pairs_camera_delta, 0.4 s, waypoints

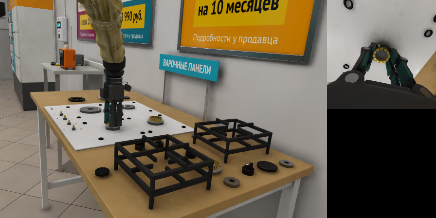R -200 45 1016, -7 97 25, 55 24 -80, 38. Base. Camera 344, 7 -97 -24

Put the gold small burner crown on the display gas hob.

position x=-1 y=+0 z=+0 grip=+14
